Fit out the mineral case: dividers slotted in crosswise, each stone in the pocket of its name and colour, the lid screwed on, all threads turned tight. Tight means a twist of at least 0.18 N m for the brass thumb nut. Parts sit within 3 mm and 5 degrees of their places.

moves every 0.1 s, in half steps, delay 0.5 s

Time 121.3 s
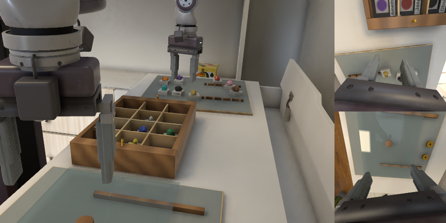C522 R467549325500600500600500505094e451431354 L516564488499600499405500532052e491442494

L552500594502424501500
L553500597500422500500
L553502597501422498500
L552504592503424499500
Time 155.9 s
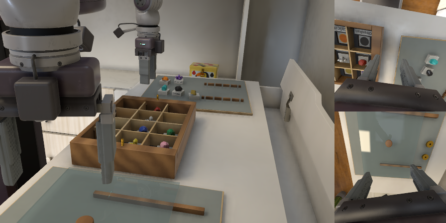C522 R468549325500600500600500505094e451431354 L487565485500600499526501597052e483438488

L522528564
L512530540
L505524516
L503516505
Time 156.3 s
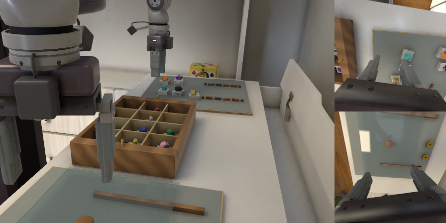C522 R467549325500600500600500505094e451431354 L495567509500600499527501596052e488440509

L501508503
hold
L499500502
hold
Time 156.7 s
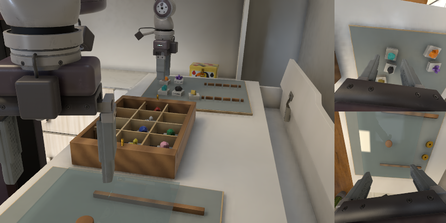C522 R468549326500600500600500505094e451431354 L498573518500600499527501596052e490446516

hold
hold
L499510502
L499522502
L497536501
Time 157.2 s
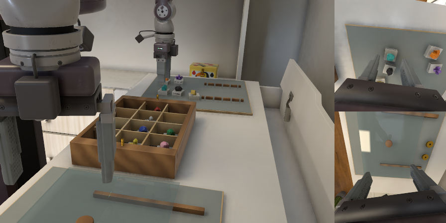C522 R467549326500600500600500505094e451431354 L498574518500600500527500596052e489448516

L499542502
L499534502500502500500
L497522501500502500460
L499510502500500500460
L499502502501500498463
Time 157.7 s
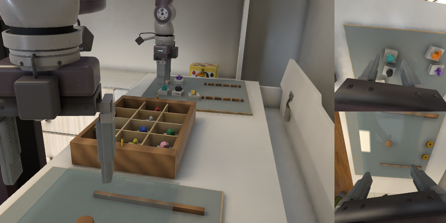C522 R467549325500600500600500505094e451431354 L498578518500600500527500596052e489453516

L499500502
L499498502
L499486502
L499468502
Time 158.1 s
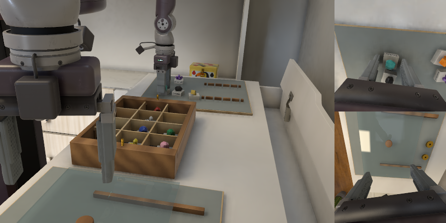C522 R468549326500600500600500505094e451431354 L498585518500600500528500596035e490458516

L497450501
L496438499
L491436482
L484444459499498502500
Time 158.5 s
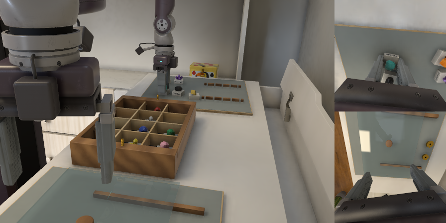C522 R468549326500600500600500505094e451431354 L498584518500600500528500596035e488457516

L474462429
L465480405
L462492395498498499500
L459500392
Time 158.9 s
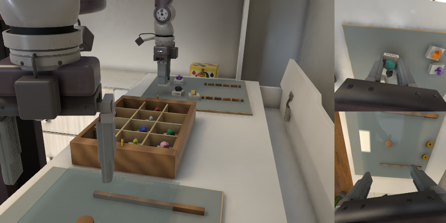C522 R467549326500600500600500505094e451431354 L498573517501600500528499596035e487445514

L458502394
L460502395497498501500
Re499500502 L460502397e510498396
L460504397e503498392
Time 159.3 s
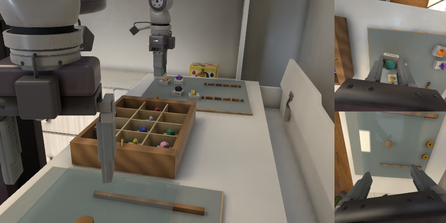C522 R467549325500600500600500505094e451431354 L493565500500600501527499596035e479439498

Re500500500 L460504395498498499500e490500394
L463500394e460504414
Re499500502 L464498390500498500500e439508447
L464496390e437510461
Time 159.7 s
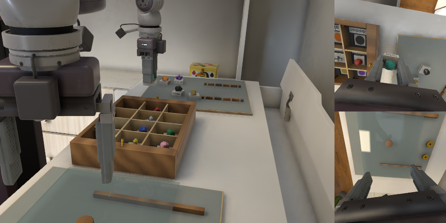C522 R467549325500600500600500505094e451431354 L485565476500600500525500597035e474439479

Re500502500 L466496397498498499500e452514459
L467502407e468514450
L474512424
L480520443
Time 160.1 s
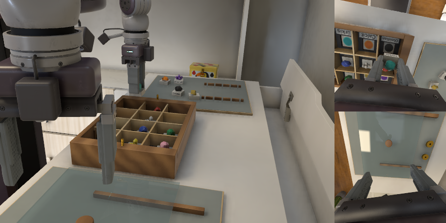C522 R468549325500600500600500505094e451431354 L477566452500600500524500597035e468440459

L488520467497498501500
L494518487
L498512499
L499506502
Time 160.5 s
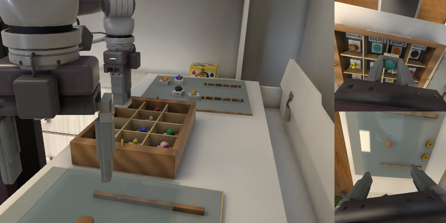C522 R467549325500600500600500505094e451431354 L470566431501600501523499597035e460443450

hold
hold
hold
hold
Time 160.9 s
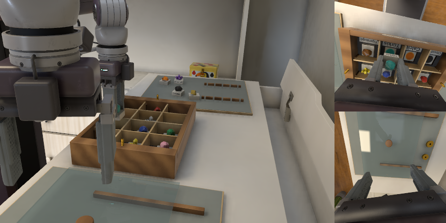C522 R467549325500600500600500505094e451431354 L468571424500600500522500597035e459448447

L497508503
L497520503
L499528502
L500532500498500499500
L500528500
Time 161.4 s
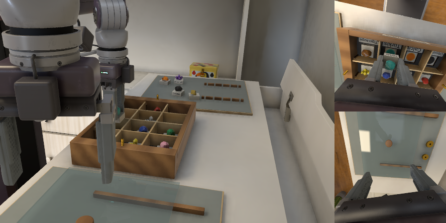C522 R467549325500600500600500505094e451431354 L468571424500600500522500597035e459448447

L499520502
L499514502
L499512504
L499508502
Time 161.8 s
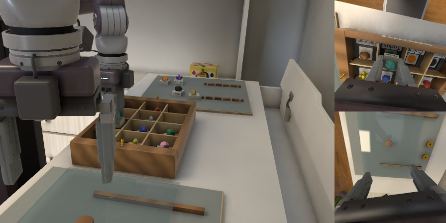C522 R467549325500600500600500505094e451431354 L468576424500600500522500597035e460454445

L497504501
L497502501
hold
hold
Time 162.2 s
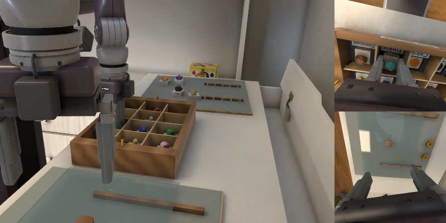C522 R467549325500600500600500505094e451431354 L468581424500600500522500597035e460458445

L499500502501500498510
L499500502501500498505
hold
hold
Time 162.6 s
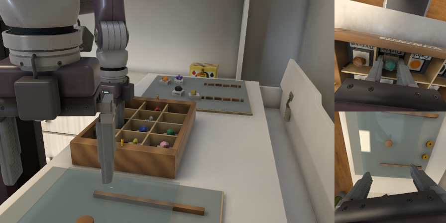C522 R467549325500600500600500505094e451431354 L468582424500600499522501597035e460458444

L499484502
L499458502
L499438504
L497426503
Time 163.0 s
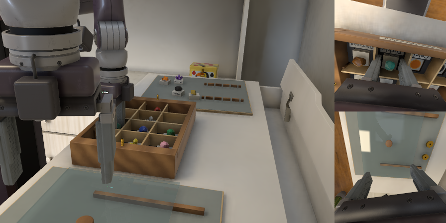C522 R467549325500600500600500505094e451431354 L468582424501600500522500597040e460458444

L505436516499494502500
L518456542499482502500
L530478570502470501500
L542490593502460501500
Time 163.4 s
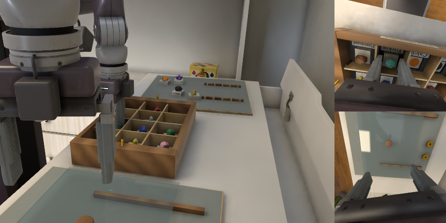C522 R467549325500600500600500505094e451431354 L468576424501600499522500597040e459451446

L548496606502456501512
L551498611500452500500
Re501502498 L549500610501452498500e546496573
Re501498498 L550500613503450499500e541500582
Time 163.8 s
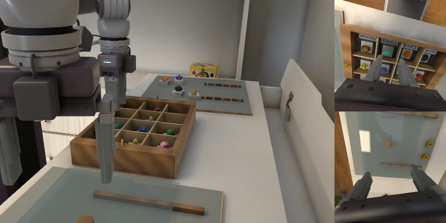C522 R467549325500600500600500505094e451431354 L471565430500600499513501599040e462441453

Re501500496 L549500615502450501500e537502587
L549500615500452500500e534502591
L550500613501452498500e538502584
L550502613503450499500e544502579
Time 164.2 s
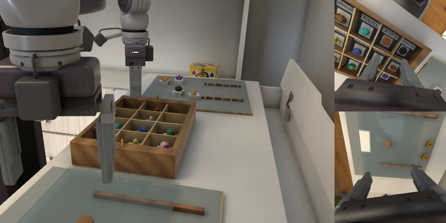C522 R468549325500600500600500505094e451431354 L481564452500600499479501598052e473439467

L550504613502452501500e539506582
Re500502500 L550506613502452501500e529512585
L546508607503454499500
L540514597503460499500
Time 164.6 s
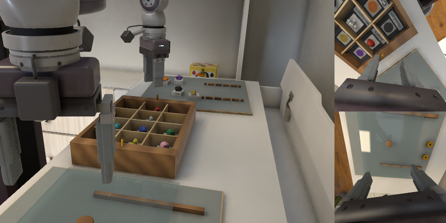C522 R467549326500600500600500505094e451431354 L493564476500600499446501584052e480439486

L534522578503468499500
L524528556503476499500
L512530533502486501500
L506526514
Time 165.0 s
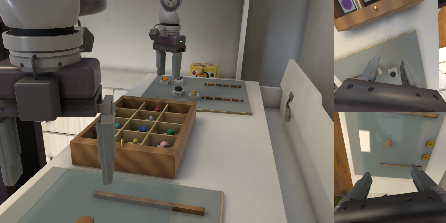C522 R468549325500600500600500505094e451431354 L504565500500600499419501559052e487441504

L501518504
L499510502501500498500
hold
L497500501
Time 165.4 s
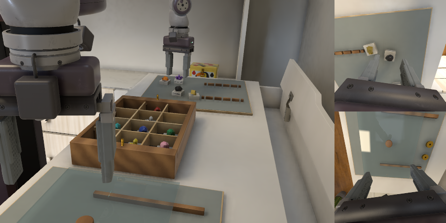C522 R468549326500600500600500505094e451431354 L510570514500600499408500540052e491447513

hold
hold
hold
L499510502
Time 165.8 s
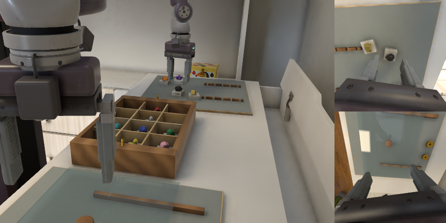C522 R467549325500600500600500505094e451431354 L511574515500600499408500539052e492450513

L499522502
L499536502500498500500
L499544502
L497536501
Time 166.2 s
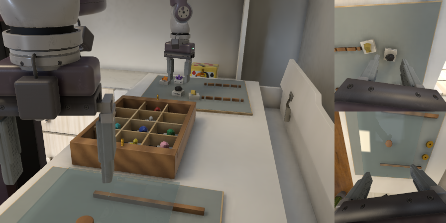C522 R467549326500600500600500505094e451431354 L511574515500600500408500539052e492450513

L497522501501500498460
L500508500501500498460
L500500500500500500463
hold
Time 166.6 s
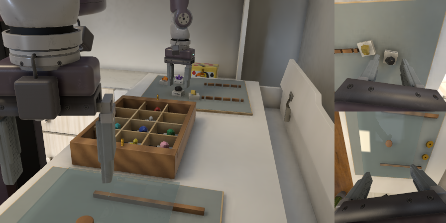C522 R467549325500600500600500505094e451431354 L511582515500600500408500538052e494457513

L499498502
L499486502
L497468501
L497448501
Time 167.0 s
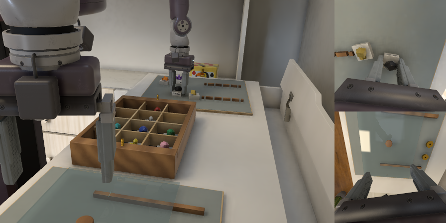C522 R467549326500600500600500505094e451431354 L511585515500600500408500538035e495460513

L496436499500502500500
L488436486500512500500
L477446467499524502500
L464462442499540502500
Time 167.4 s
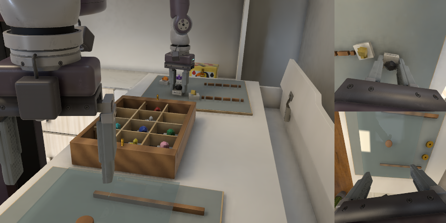C522 R468549326500600500600500505094e451431354 L511581515500600500408500538035e494456513

L450480421500556500500
L439492407500566500500e470488430
Re501500498 L437496402499570502500e455496425
L436498400497572501500e456498421
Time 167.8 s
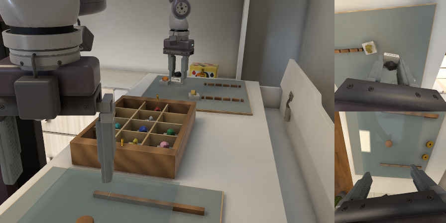C522 R467549326500600500600500505094e451431354 L509568512501600500412500547035e490444510

L434500399497570501500e463498419
L436502404499568502500e462502421
L443500410499564502500e456502429
L448502420498556499500e459504438
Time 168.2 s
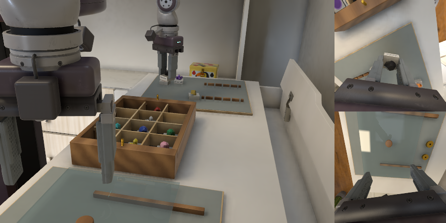C522 R468549325500600500600500505094e451431354 L497566492501600501442499582035e482440495

L454506433498548499500e466508449
Re500502500 L466510447500538500500e470514461
Re501500498 L475516460499528502500e483518469
L482520477497518501500
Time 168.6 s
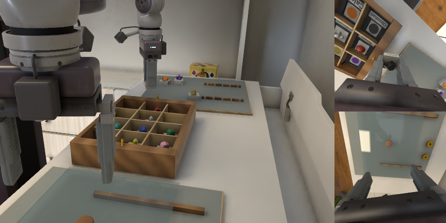C522 R468549325500600500600500505094e451430354 L484566471500600501489499599035e474440478

L492518491498508499500
L497512497
L498506499
hold
